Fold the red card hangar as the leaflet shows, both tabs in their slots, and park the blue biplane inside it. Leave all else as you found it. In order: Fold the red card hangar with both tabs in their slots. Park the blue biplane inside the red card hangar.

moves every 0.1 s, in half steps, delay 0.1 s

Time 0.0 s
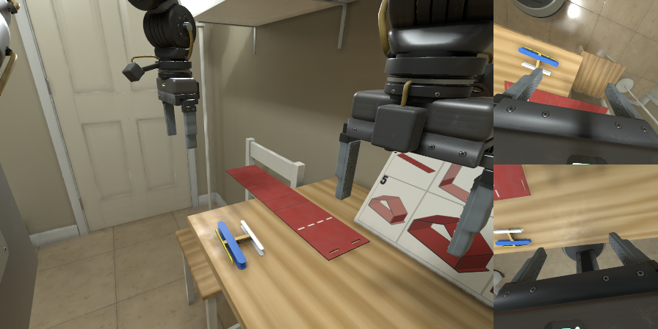C522 R542540308500600500557500418110e562454251 L466540382500600500443500582110e407449385

hold
B500500505
B501500519
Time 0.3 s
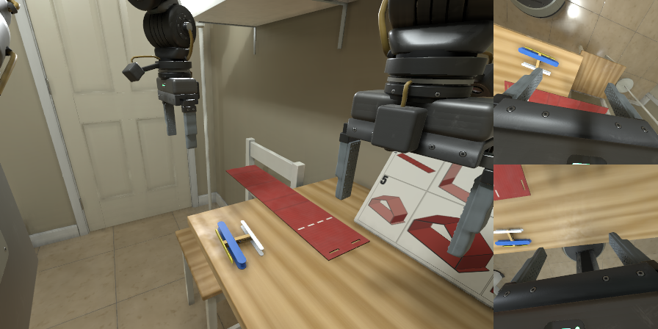C522 R542540309500600500557500418110e562454252 L465540382500600500443500582110e407449385

B503500537
L496500501 B504500552
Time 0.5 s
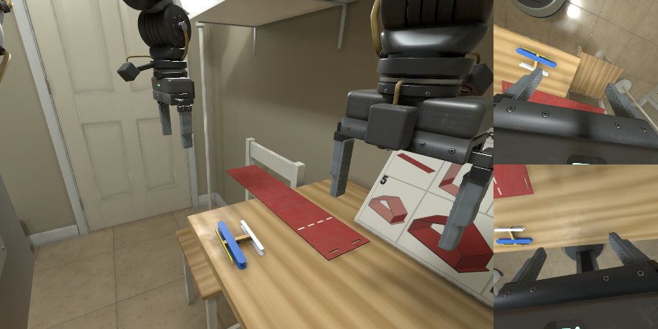C522 R540540313500600500561500421110e562454258 L459540383500600500439500579110e400449383

R496500505 L495502504 B505500562
B505500566
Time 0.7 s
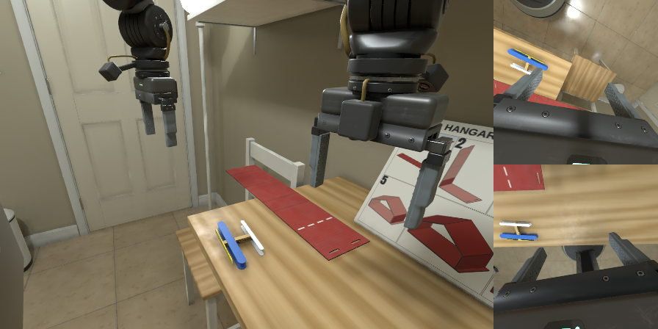C522 R534540323500600500568500427110e561454269 L447541384500600500432500573110e389449379

L497500500 B505500563
B504500553
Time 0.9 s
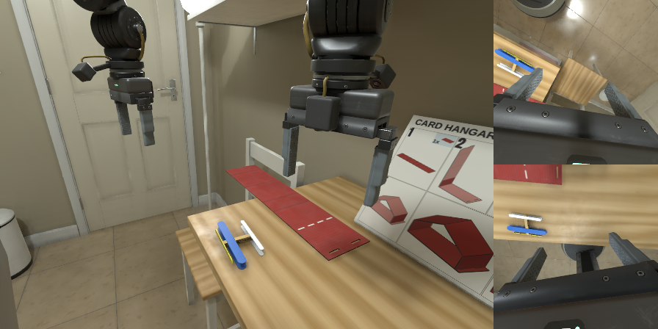C522 R526540331500600500575500433110e559454280 L435541385500600500425500566110e377450373

B503500540
L503498498 B502500522
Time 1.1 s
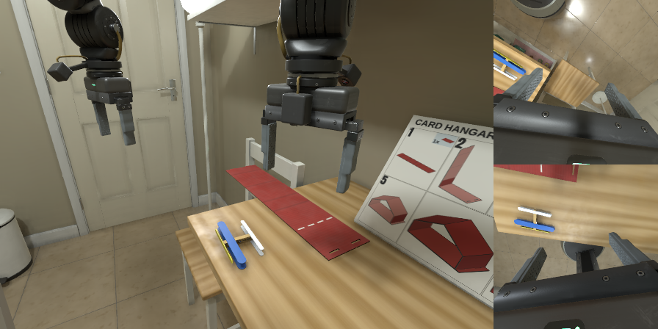C522 R521540337500600500579500438110e557454288 L426541384500600500421500561110e369450369

R503500498 L504498499
hold
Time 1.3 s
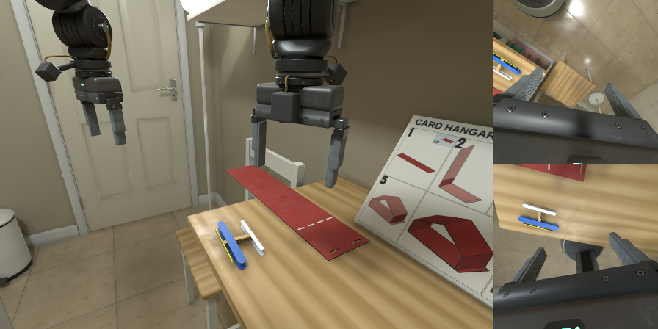C522 R520540338500600500580500440110e557454290 L424541384500600500420500560110e368449368

L504500499
hold
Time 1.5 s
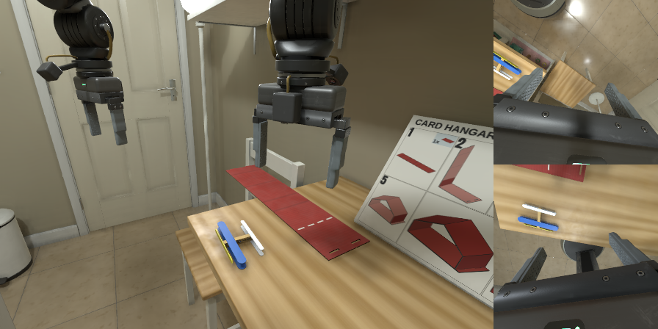C522 R521540338500600500580500439110e557454290 L425540384500600500420500560110e368449368

hold
hold
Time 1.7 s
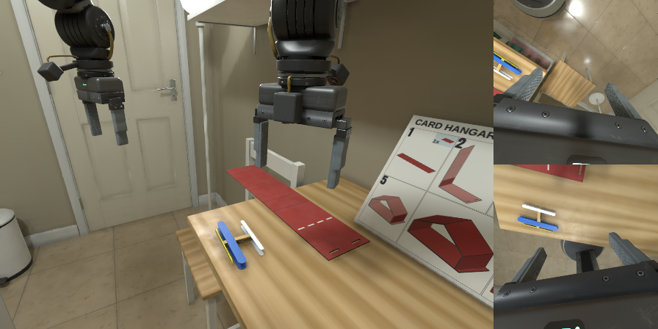C522 R520540338500600500579500439110e557454290 L425541384500600500420500560110e368449368

hold
hold
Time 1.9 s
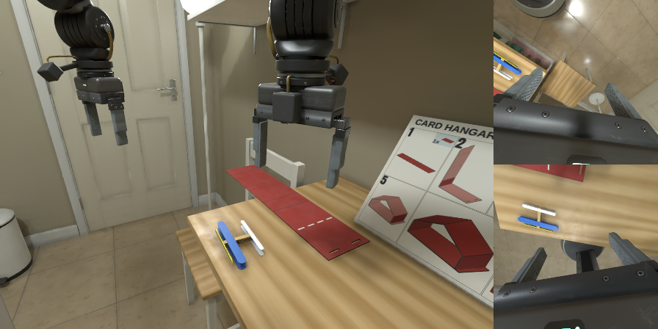C522 R520540338500600500579500439110e557454289 L425541384500600500420500560110e368449368

R502500499505508494497e490486497 L488504501493498498496
R504502499511518487488e480474493 L475510506489494495490
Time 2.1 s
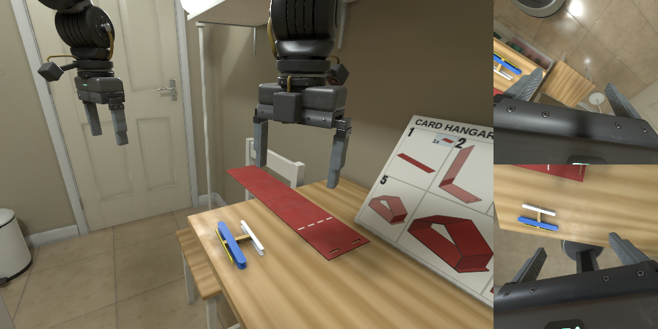C522 R521540338500600500579500439110e557454289 L425541384500600500420500560110e368449368

R504502499522534479500 L455514513487490492500
R506502498531550475487 L443514517489486488492
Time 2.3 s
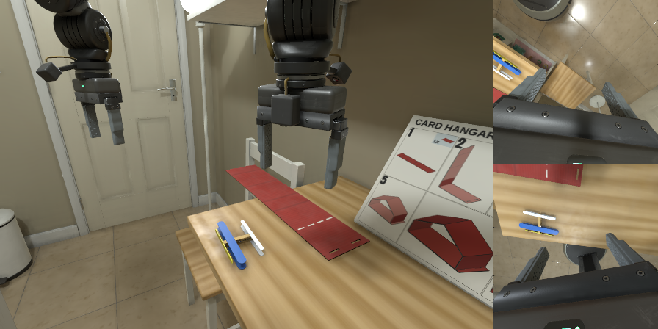C522 R521541338508599507572499430098e554450289 L421542385503600494418505557100e363454368

R509498496539560479500 L439510522492486486500e423546477
R511498495544564485491 L438510523495486486494e428542469
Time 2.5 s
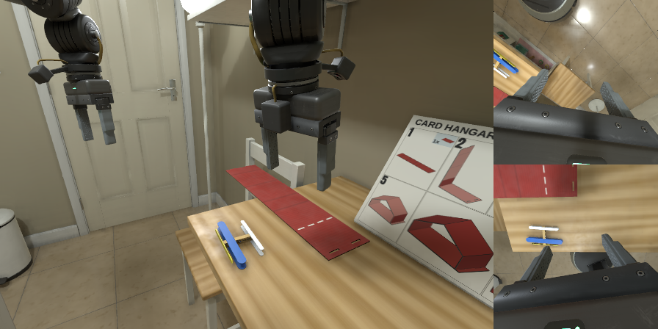C522 R522541337518597517557504418088e552449289 L415543387508599492416512553092e354459366

R512498496544566493500e476484500 L443508524501486487500e435536466
R512500496543568501490e463472497 L450508524506486488493e441534464
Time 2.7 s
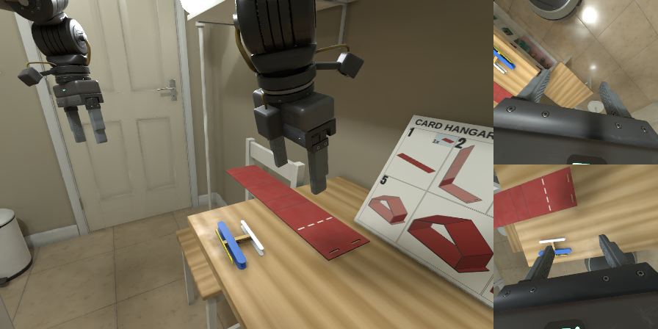C522 R523541337526593526538516409079e550447289 L409544389513599491414516549086e348463363

R509502496543568508500e468474496 L462506526509488489500e452522465
R511506495542568514491e477488502 L469510525512488489493e459520468
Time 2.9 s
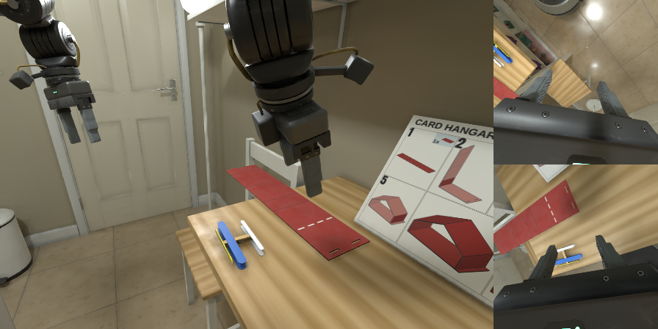C522 R524541337531589533516530406069e546444288 L405545392518598495413518546079e343466359

R511510495539568519500e489504508 L482514526513488488500e461530474
R513512498538570522490e491508511 L494516529514488485493
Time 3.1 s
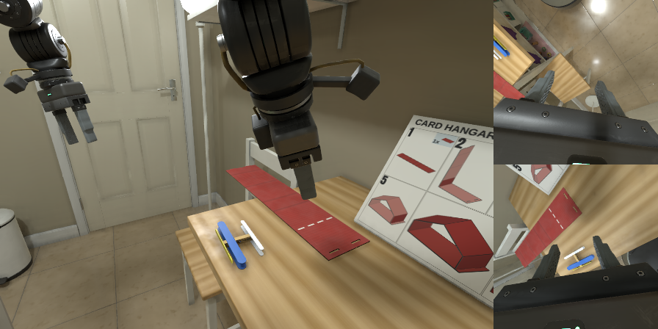C522 R525542336533586538492542410060e545445289 L402546394522597500412520543072e339469356

R516518501535570524500e486510515 L508522534513488481500
R515520504532572524491e474500512 L516526538512486479492
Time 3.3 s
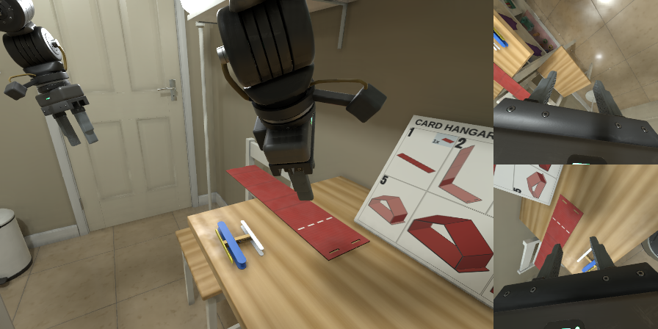C522 R527543336536584540468551420049e544446290 L403548398528596505412524540065e336474355

R516524508530572525500e471502514 L528532539511486475500
R515528511529574523490e477514522 L539536541510484473492
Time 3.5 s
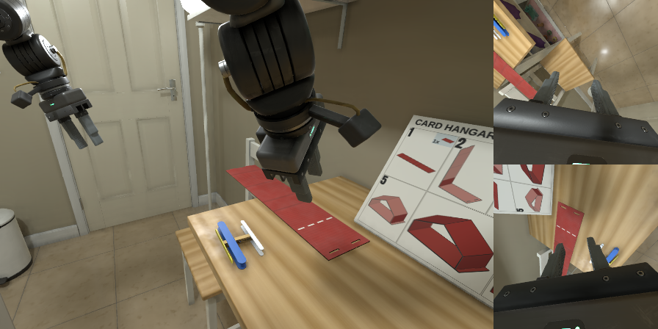C522 R528546337538583540446555436040e541446292 L405551401536593510412530537057e333480355

R518530514528574524500e487526527 L551538542508482467500
R520534517527574523491 L557538545507480465493
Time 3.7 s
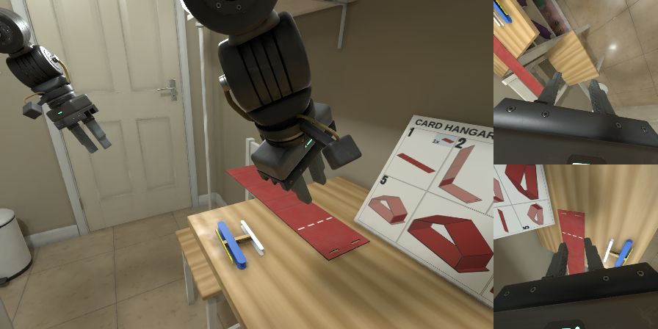C522 R529548338541583537428555457030e539448294 L409555405544589515413538533049e332484355

R523536521525574521500 L559538546504478462500
R520536520524574520491 L559534546503478463494
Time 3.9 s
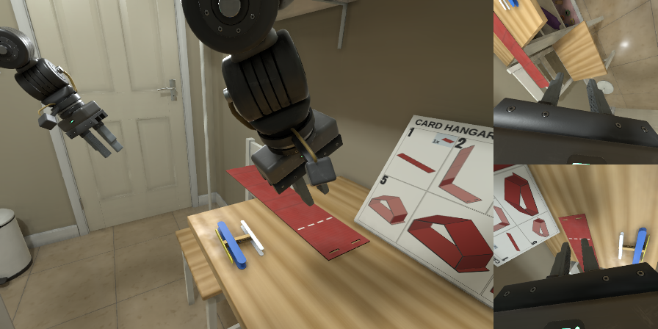C522 R532552340544583534416551482021e539452297 L415559410554582520417548528042e332488356

R521536522524574520500 L557532548503478463500
R521538522524576520489 L558532549504478462495
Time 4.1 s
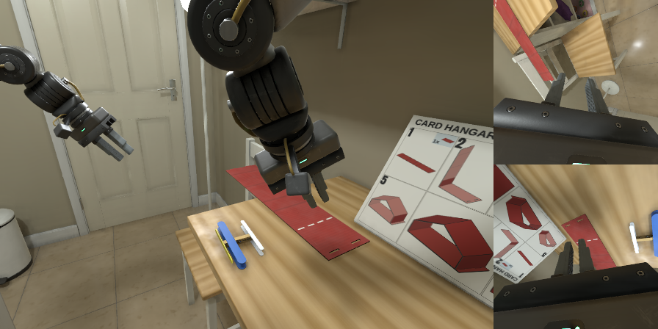C522 R534555342546584529412546507012e539456300 L421562415561575524421557522036e333493358

R524538522524576520500 L559532551503478460500
R523538521524576520500 L559532551503476460500
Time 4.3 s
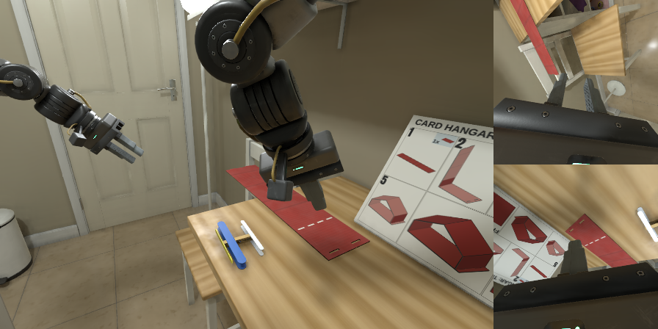C522 R536559345547585524414539533000e540461302 L426565420568567530428567517031e334497360

R524536520523576521500 L561532552503476460500
R521534519521576519500e515542514 L562532551504476462500
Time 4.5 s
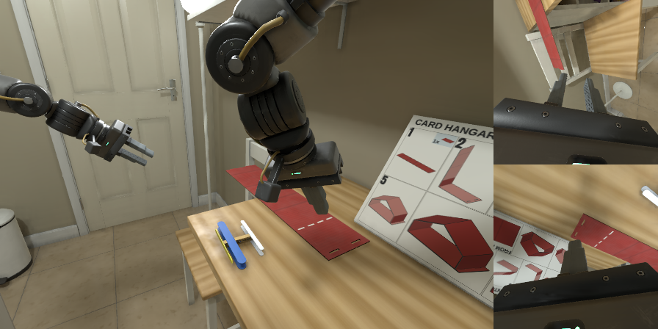C522 R537562346547586520420532552000e541463303 L431568424573559534434574513031e335501362

R525532517520576520500e509528509 L567534550504478462500
R525530517520576520500e509522506 L567534548506478464500
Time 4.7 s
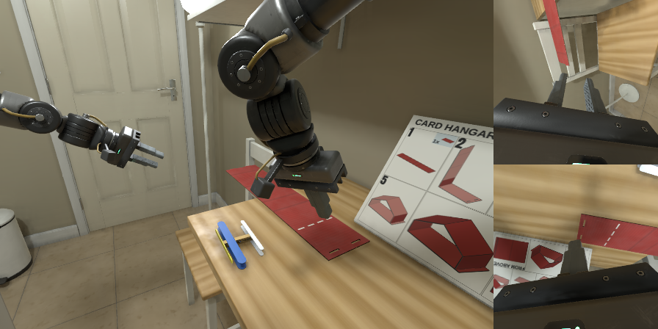C522 R540566348545589512439520577000e543469305 L439572430578547542445583509031e339512366

R526528516519576523500e523524501 L567534548504476465500
R526526516519576523500 L566532546502476466500
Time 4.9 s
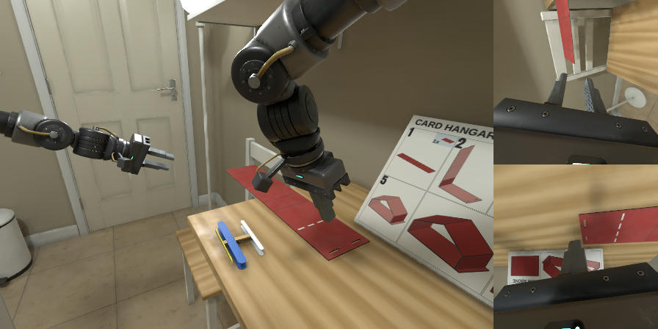C522 R543569350540591507460511591000e545471305 L445575435579537549454589507031e343522368

R528526514517576523500 L566534546502476466500
R529524513517576523500 L566536546504474468500
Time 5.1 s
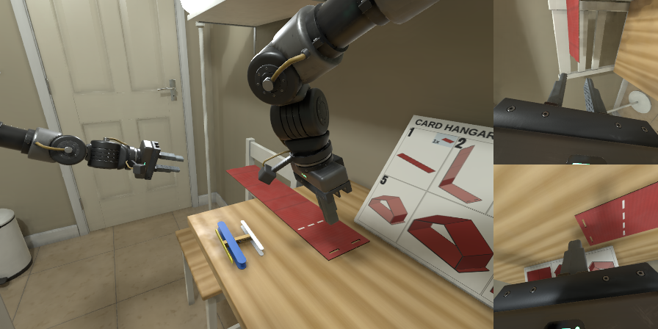C522 R545571352534594503484503599000e548475305 L451578439579528555464593504031e349532370

R531522512517576523500 L561538547503474470500
R531520512515576524500 L560540548502472472500
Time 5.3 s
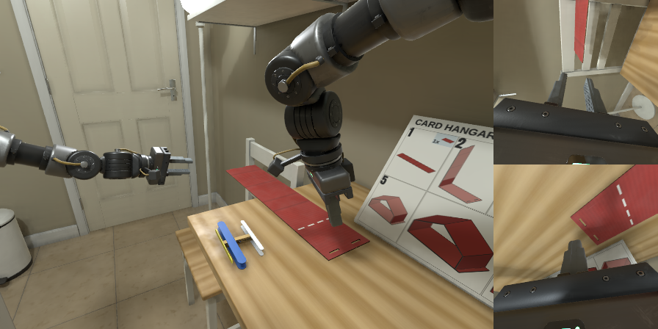C522 R548574353527596500510497599000e553479304 L458582444576520561473596502031e356543371

R533518511514576522500 L557540548500472473500
R534518512511578522500 L557540548501472474500
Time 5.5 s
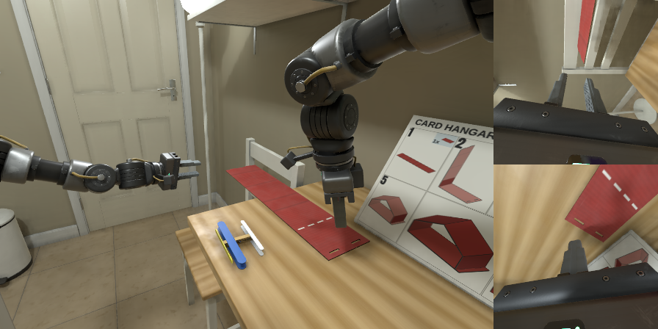C522 R551576354519598498535495593000e557483303 L463586448572513568482598500031e364553370

R534516512510578520500 L552536544501474477500e600580491
R532514514510574520500e529524486 L547534540501476482500e596564492
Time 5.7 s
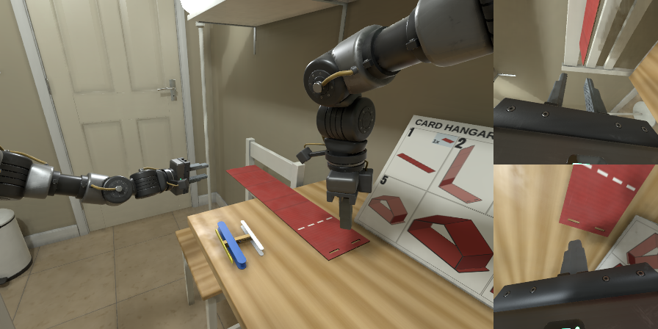C522 R554577355513599497554495584000e559485303 L468589452568508573488599500031e369557370

R527512513509566516500e522514489 L539530533501480484500
R523508511507556512500e517510490 L533524528502482489500
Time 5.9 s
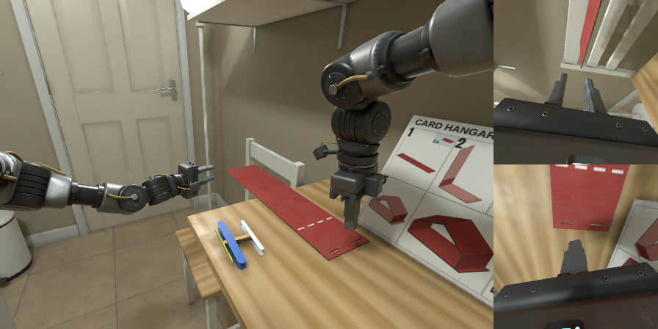C522 R558579357505600498577497564000e563489301 L473593457562503578495600499031e383566369

R515506507504538509500 L524516520501488492500
R511504505502524506500 L518512514501492494500
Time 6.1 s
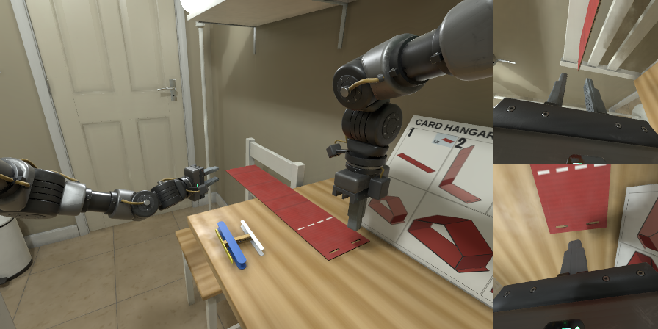C522 R559579358501600499585499552000e564490300 L476594459559501581498600500031e389569368

R504500502502512503500 L509506509500494497500
hold
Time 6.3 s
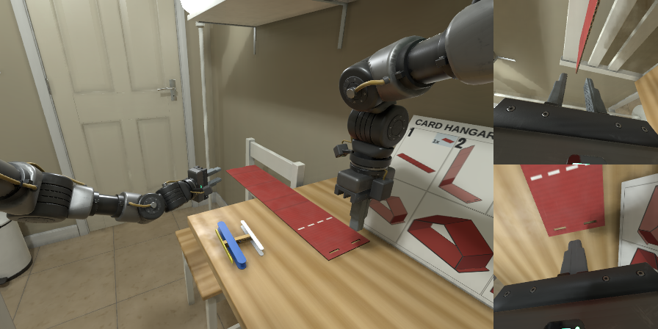C522 R560579358500600500588500548000e565491300 L477595460557500582500600500031e392570368

hold
R500500500
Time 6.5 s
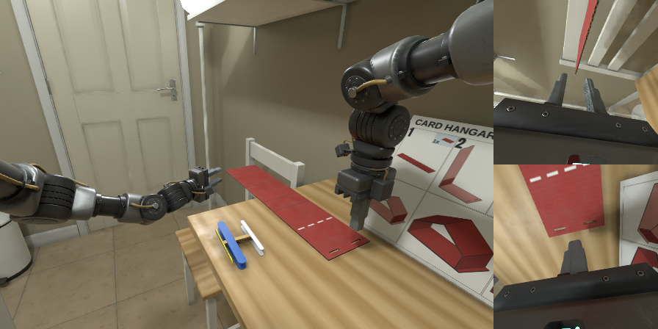C522 R560579358500600500588500547000e565490300 L477595460556500583500600500031e392570367

hold
hold
R500520500 L517500500
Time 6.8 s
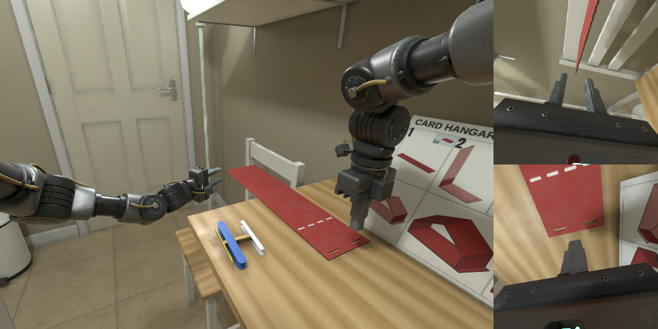C522 R560579358500600500588500547000e565491300 L477595460556500583500600500031e392570367

R500540503 L536500501
R500558503 L552500507
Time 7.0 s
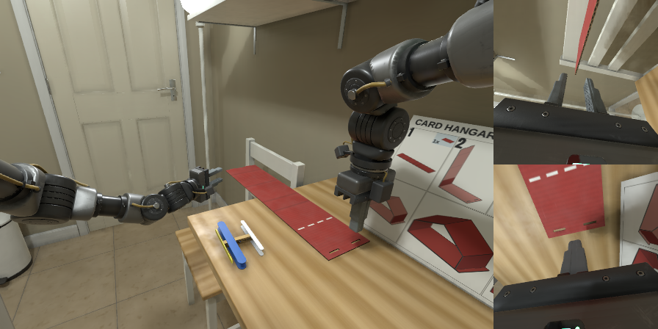C522 R560583358500600500588500547000e565493300 L480595460557500582500600500031e395571368

R501558502 L555500517
R500550500 L544500527
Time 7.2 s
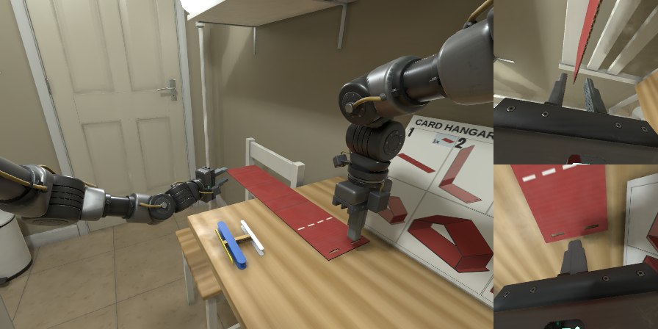C522 R560589358500600500588500547000e565497301 L485596461557500582500600500031e401571368

R500536500 L532498531
R499524498 L522498531
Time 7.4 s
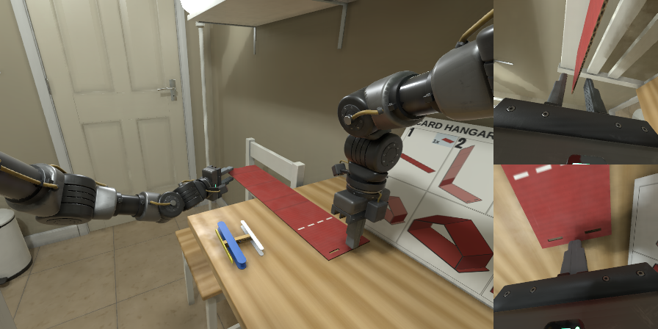C522 R560592358500600500588500547000e564499301 L488596464556500583500600500031e404571368

R500516500 L518500524500500500469
R500514500 L511498515
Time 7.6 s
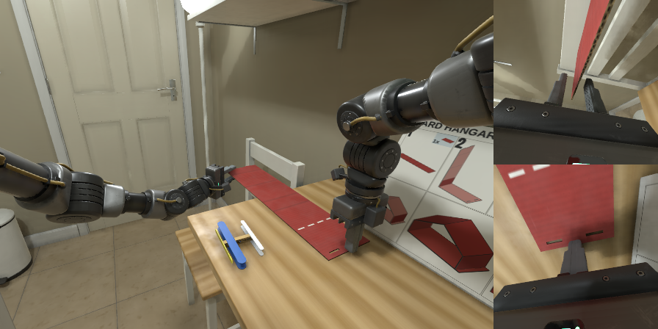C522 R560594358500600500588500547000e564501302 L491595467557500583500600500026e410570370

R500516500
R500520500
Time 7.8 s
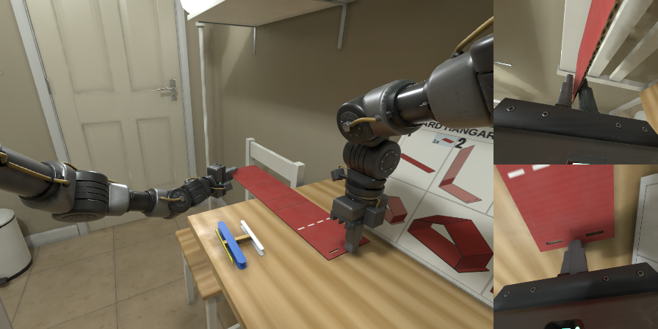C522 R560594358500600500588500547000e564501302 L491595468557500582500600500004e412570370

hold
R502522499
